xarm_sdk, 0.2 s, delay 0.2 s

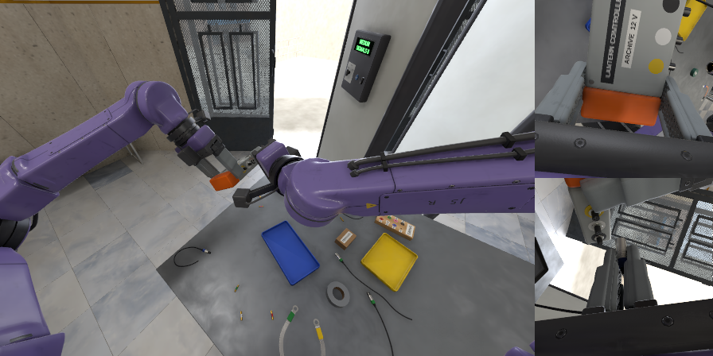R 469 21 340, 85 41 -34, 12 46 88, 9. L 464 103 284, -11 -57 -81, -33 -75 57, 72. Base. Head 0 44. Camera 132 1 592, 72 0 -69, 0 -100 0
right.set_servo_cartesian([469.3, 21.0, 339.5, 110.9, 19.9, 123.5])
right.set_gripper_position(80)
left.set_servo_cartesian([464.0, 103.4, 283.6, 145.0, -6.1, -19.4])
left.set_gripper_position(648)
base.move(0.0, 0.0, 0.0)
head.move(0.1, 44.0)

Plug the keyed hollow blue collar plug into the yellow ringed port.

right.set_servo_cartesian([470.9, 27.0, 324.3, 108.1, 42.1, 149.7])
right.set_gripper_position(4)
left.set_servo_cartesian([455.0, 115.2, 274.0, 140.0, 8.1, -13.6])
left.set_gripper_position(557)
